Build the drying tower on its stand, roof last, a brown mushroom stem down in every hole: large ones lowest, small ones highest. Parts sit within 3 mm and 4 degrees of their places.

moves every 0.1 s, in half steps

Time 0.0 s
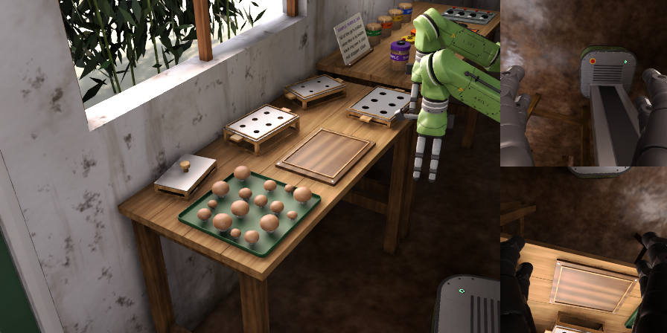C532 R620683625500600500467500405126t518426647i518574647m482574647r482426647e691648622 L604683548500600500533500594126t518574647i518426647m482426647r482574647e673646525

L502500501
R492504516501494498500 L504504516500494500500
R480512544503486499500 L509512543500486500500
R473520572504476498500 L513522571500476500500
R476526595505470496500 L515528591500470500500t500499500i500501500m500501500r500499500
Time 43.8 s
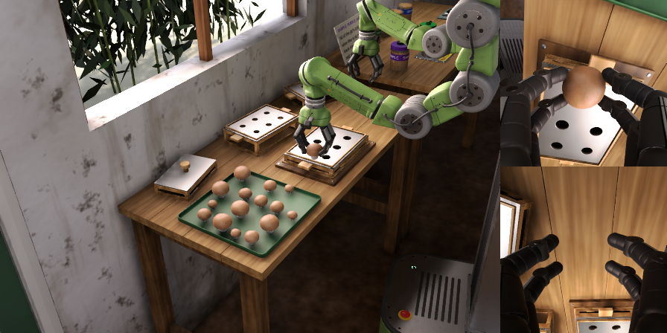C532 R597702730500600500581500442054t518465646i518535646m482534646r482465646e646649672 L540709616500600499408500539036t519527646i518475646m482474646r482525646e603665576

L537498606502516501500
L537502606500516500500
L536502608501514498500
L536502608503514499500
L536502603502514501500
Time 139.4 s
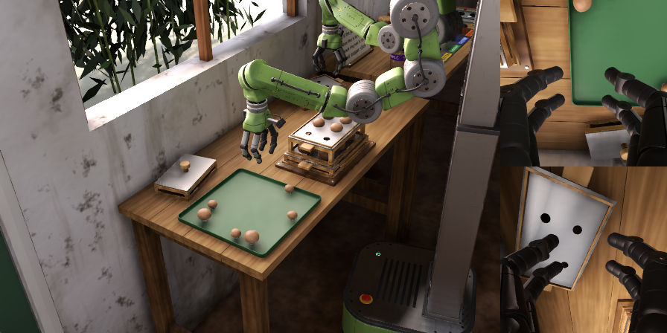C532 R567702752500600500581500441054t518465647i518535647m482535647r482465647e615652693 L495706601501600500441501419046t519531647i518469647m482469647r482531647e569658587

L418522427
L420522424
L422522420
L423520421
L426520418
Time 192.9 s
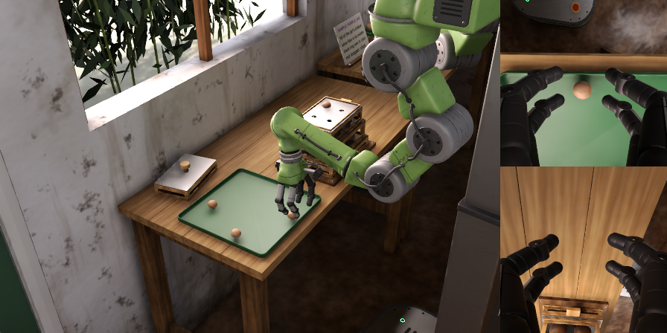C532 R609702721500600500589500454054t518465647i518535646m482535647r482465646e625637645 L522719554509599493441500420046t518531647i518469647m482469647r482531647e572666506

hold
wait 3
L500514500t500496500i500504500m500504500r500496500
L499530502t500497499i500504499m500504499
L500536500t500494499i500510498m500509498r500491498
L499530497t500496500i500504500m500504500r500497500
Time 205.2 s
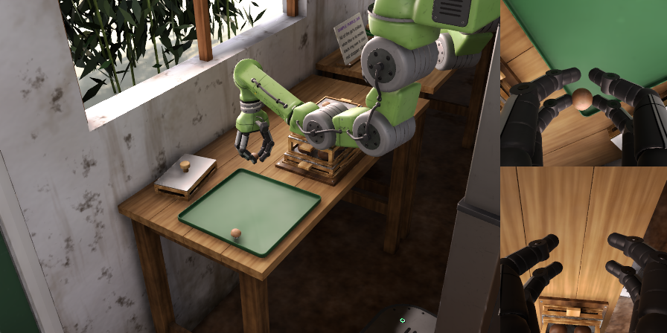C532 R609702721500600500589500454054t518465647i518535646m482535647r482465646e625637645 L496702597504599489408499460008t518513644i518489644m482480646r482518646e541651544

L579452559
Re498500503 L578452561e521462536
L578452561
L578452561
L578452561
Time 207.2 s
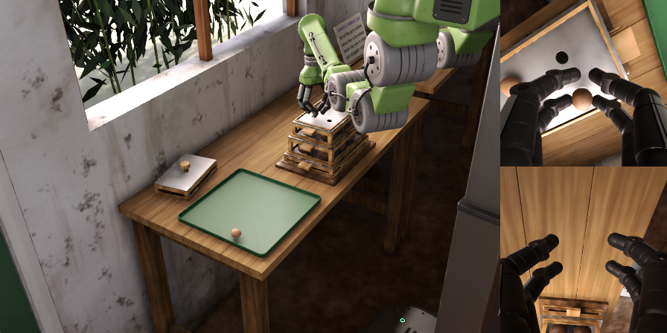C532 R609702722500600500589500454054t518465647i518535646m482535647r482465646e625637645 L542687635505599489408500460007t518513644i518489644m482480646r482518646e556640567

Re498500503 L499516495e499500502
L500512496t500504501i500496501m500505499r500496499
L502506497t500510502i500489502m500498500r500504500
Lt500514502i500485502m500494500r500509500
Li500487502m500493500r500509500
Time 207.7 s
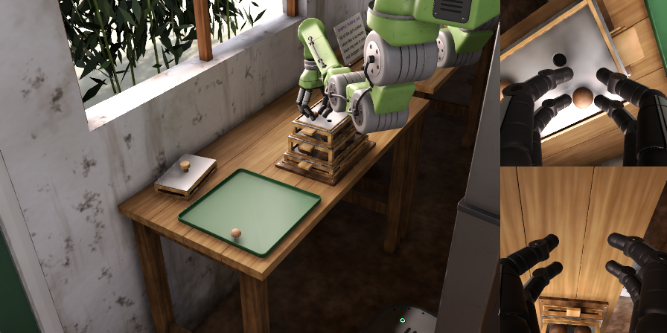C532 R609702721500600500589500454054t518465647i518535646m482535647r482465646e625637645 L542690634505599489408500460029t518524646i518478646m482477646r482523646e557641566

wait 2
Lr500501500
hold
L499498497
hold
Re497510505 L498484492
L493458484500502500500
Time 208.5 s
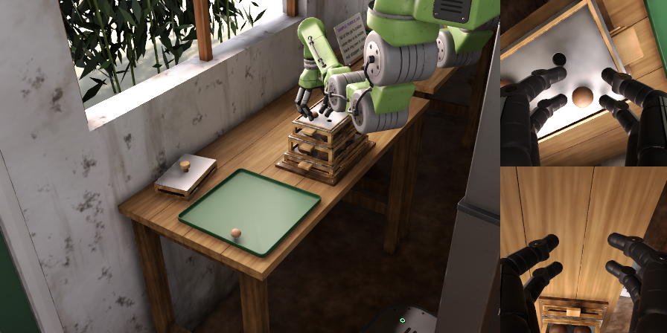C532 R609702722500600500589500454054t518465647i518535646m482535647r482465646e625638645 L542689634505599489408500460038t518527647i518473647m482472646r482528647e556640566

L479454464500506500500
L460474434500512500500
L446504412500514500500t500504500i500496500m500496500r500504500
L441522404500514500500
L441532404498516499500i500496500
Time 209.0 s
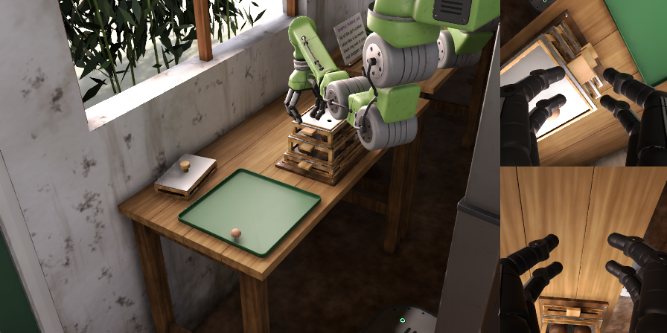C532 R609702721500600500589500454054t518465647i518535646m482535647r482465646e625639645 L532685618504599490405500469043t518530647i518471647m482470646r482530647e554640553

L442536407497516501500
L441538408497516501500
L442538407497514501500
L442538407499514502500
L442538407500516500500
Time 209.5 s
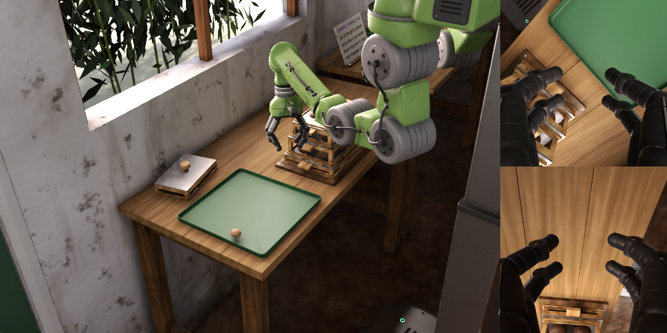C532 R609702721500600500589500454054t518465647i518535646m482535647r482465646e625639645 L518693597502599489402500480046t518531647i518469647m482469646r482531647e554648536

L443538408500516500500
L443536408499514502500
L443536408499514502500
L443536408497516501500
L443538408497516501500
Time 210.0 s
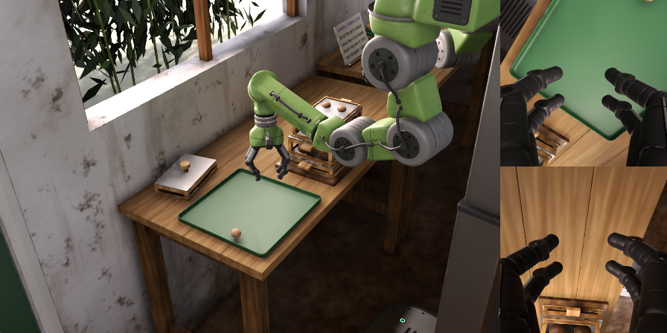C532 R609702721500600500589500454054t518465647i518535646m482535647r482465646e625639645 L502703573501599489400500494046t518531647i518469647m482468646r482531647e554653523

L442538409499514502500
L442536409499514502500
L443536408499514502500
L446536412499514502500
L448534415499514502500
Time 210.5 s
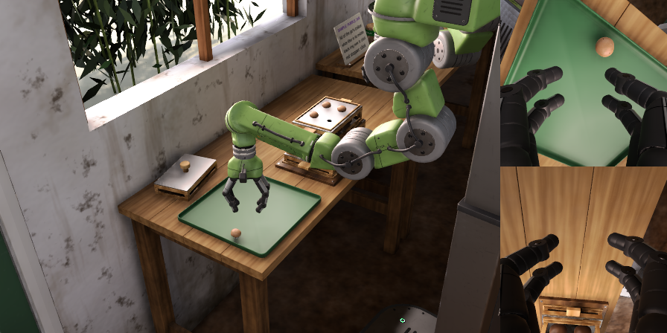C532 R609702721500600500589500454054t518465647i518535646m482535647r482465646e625639645 L486714548499599489400500509046t518531647i518469647m482468646r482531647e554657517

L454528426499512502500
L463522441499510502500
L478514463
L491506483
hold
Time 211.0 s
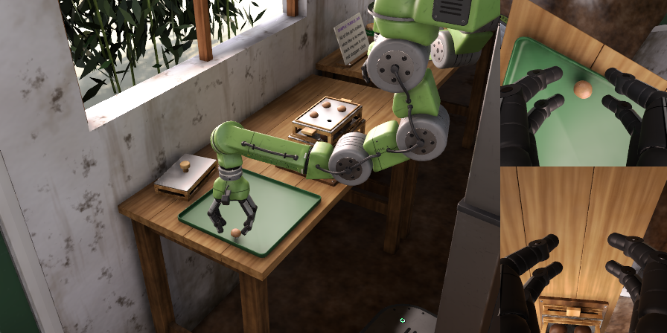C532 R609702721500600500589500454054t518465647i518535646m482535647r482465646e625639645 L478720535498599489401500516046t518531647i518469647m482468646r482531647e551658515

hold
hold
hold
Re498506503 L501514498t500497500i500503500m500502500r500497500e496516502
L500530500t500495500i500505500m500505500r500495500e495518501
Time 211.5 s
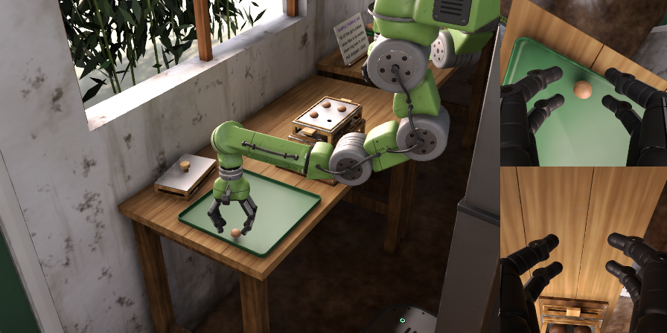C532 R609701721500600500589500454054t518465647i518535646m482535647r482465646e625639645 L478720535498599488401500516046t518531647i518469647m482469646r482531647e551659515

L501536498t500496500
L500528500500502500500i500504499r500496499
L501520498t500494499i500509498m500508498r500491498
L499506497500500500500t500495500i500505500m500504500r500496500
Lt500491501i500508501m500508501r500492501
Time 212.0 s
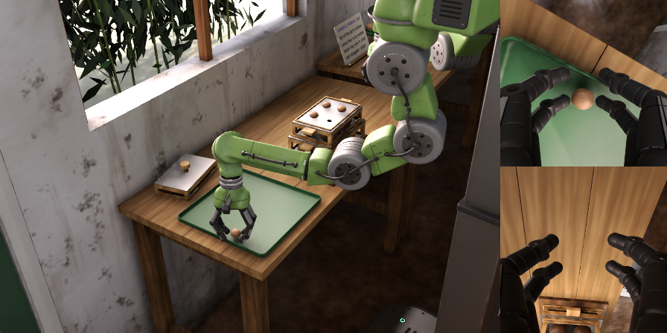C532 R609702721500600500589500454054t518465647i518535646m482535647r482465646e625640645 L478727535498599488401500517029t518523646i518478646m482477645r482522645e551662515

L501500498t500496500i500503501m500502501r500498501
Lt500495500i500504500m500504500r500496500
Lt500498499m500503499r500497499
Lt500495498i500507497m500508497r500492497
Li500507497m500509497r500491497
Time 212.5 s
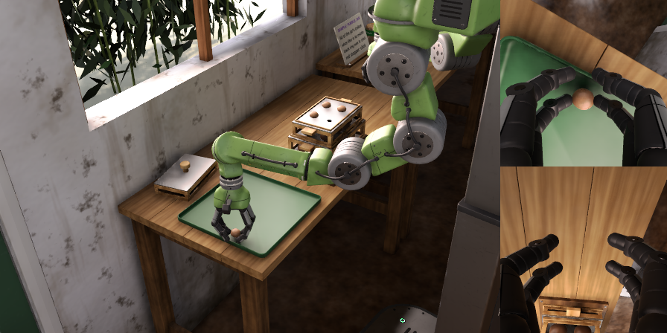C532 R609702721500600500589500454054t518465647i518535646m482535647r482465646e625640645 L478727535498599488401500516014t518515645i518485645m482480646r482520646e551662515

L503496499t500496499i500507498m500509498
L511476509m500509498
L521456524i500502500
L538450546
L554454565
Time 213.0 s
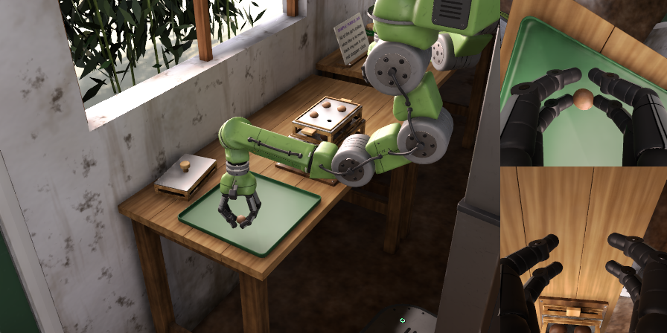C532 R609702721500600500589500454054t518465647i518535646m482535647r482465646e625640645 L484719542498599488401500516006t518512645i518490644m482481646r482519646e554660515

L564458576
L567460580
L567460580
L565458579
L565458579
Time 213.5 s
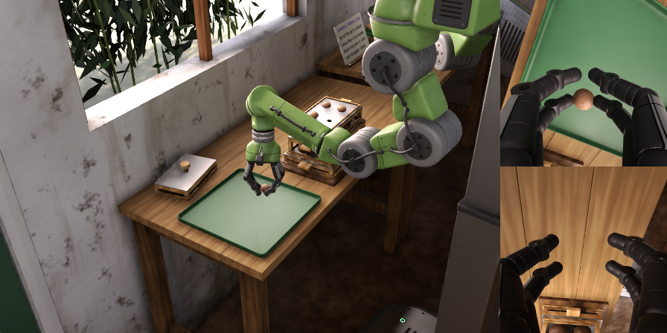C532 R609702721500600500589500454054t518465647i518535646m482535647r482465646e625640645 L501708563497599487401499516006t518512645i518490644m482481646r482519646e558657518

L565458579
L565458579
L565460579
L565458579
L565458579
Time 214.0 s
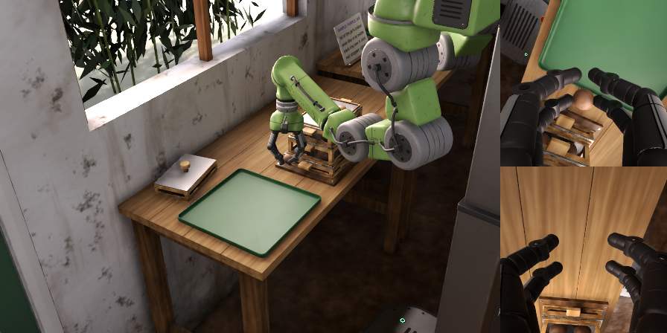C532 R609702721500600500589500454054t518465647i518535646m482535647r482465646e625640645 L516698583498599487401500516006t518512645i518490644m482481646r482519646e558651526

L565458579
L565458579
L566458577
Re499500502 L566458577e506456557
Re499502502 L564458576e506454560
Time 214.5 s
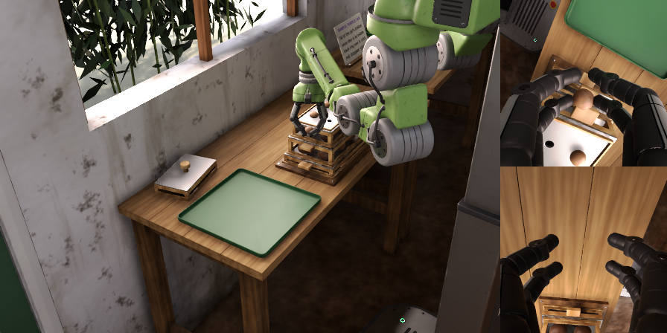C532 R609701721500600500589500454054t518465647i518535646m482535647r482465646e625640645 L535686606498599487401500516006t518512645i518490644m482481646r482519646e559643540

L563462577
L564480576
L562498572
L548512557
L533518538
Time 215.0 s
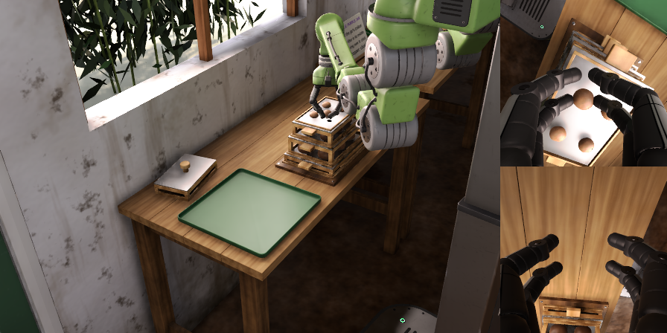C532 R609702722500600500589500454054t518465647i518535646m482535647r482465646e625640645 L550685624498599487401500516006t518512645i518490644m482481646r482519646e562638556

L516514516
hold
hold
hold
L499500497
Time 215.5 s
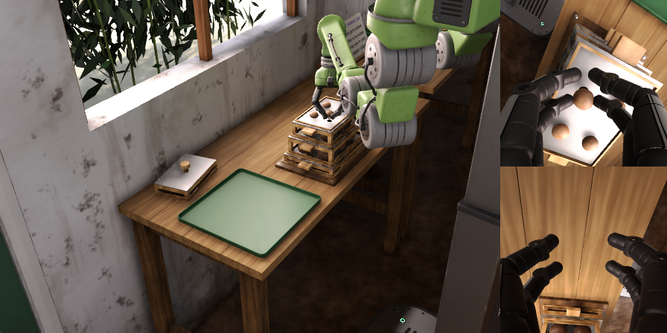C532 R609702721500600500589500454054t518465647i518535646m482535647r482465646e625640645 L551686626498599488401500516006t518512645i518490644m482481646r482519646e563639558

hold
L499502497
L499504497
L500510496
L500514496e499504502
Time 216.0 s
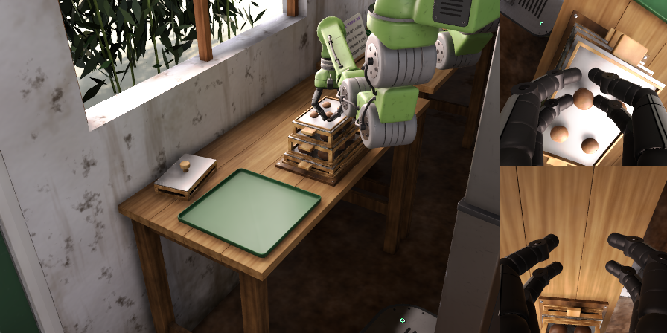C532 R609702721500600500589500454054t518465647i518535646m482535647r482465646e625640645 L551688626498599488401500516006t518512645i518490644m482481646r482519646e563641558

L500514496t500501500i500498500m500507498r500493498
L499508497t500507501i500492501m500501499r500499499
L499504497t500513502i500485503m500494500r500506501
Lt500513501i500485502m500492500r500508500
Lt500509501m500492501r500508501
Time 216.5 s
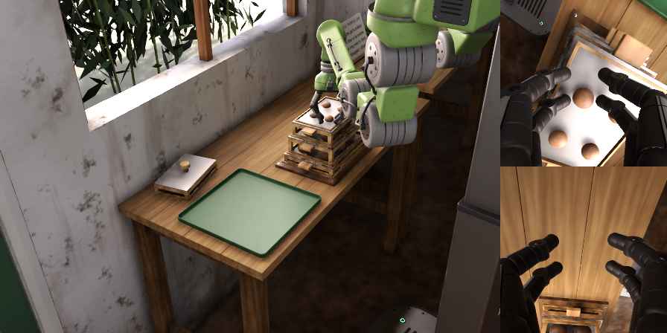C532 R609702721500600500589500454054t518465647i518535646m482535647r482465646e625640645 L551690626498599488401500516033t518525646i518476646m482475646r482525646e563641558

Lm500496500r500504500
hold
hold
R516498477 L492476493
R531498456 L478454487503502499500
R546496434 L448460474503504499500
